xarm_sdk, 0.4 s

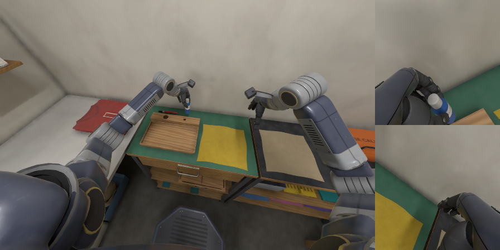R 528 -195 220, 0 0 -100, 100 0 0, 96, tips 15 -12 123, 21 106 124, 4 106 125, -13 107 122, -28 104 102. L 651 116 140, 0 -27 -96, -100 1 -1, 22, tips 16 -28 124, 21 -65 126, 4 -64 126, -12 -59 122, -28 -60 109. Base. Camera 110 14 608, 63 12 -77, 18 -98 0
right.set_servo_cartesian([527.5, -194.6, 220.1, -179.9, -0.1, 90.0])
right.set_gripper_position(850)
right.move_thumb(14.9, -12.0, 123.1)
right.move_index(21.1, 105.6, 124.2)
right.move_middle(3.9, 106.3, 125.3)
right.move_ring(-12.6, 106.7, 121.6)
right.move_little(-28.2, 104.4, 102.2)
left.set_servo_cartesian([650.7, 116.5, 140.5, -179.5, -15.9, -90.9])
left.set_gripper_position(193)
left.move_thumb(15.9, -27.8, 123.7)
left.move_index(21.0, -65.1, 125.5)
left.move_middle(3.8, -64.0, 125.7)
left.move_ring(-12.3, -58.8, 121.7)
left.move_little(-27.8, -60.3, 109.4)
base.move(0.0, 0.0, 0.0)

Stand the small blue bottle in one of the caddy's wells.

right.set_servo_cartesian([527.3, -194.3, 219.9, -179.9, 0.0, 90.0])
left.set_servo_cartesian([625.1, 212.9, 141.3, -179.9, -16.0, -100.6])
left.set_gripper_position(62)
left.move_thumb(18.2, -52.5, 114.6)
left.move_index(20.1, -49.1, 120.3)
left.move_middle(4.6, -53.6, 121.9)
left.move_ring(-12.4, -59.2, 121.7)
left.move_little(-27.7, -60.2, 109.4)
base.move(0.1, 0.0, 0.0)
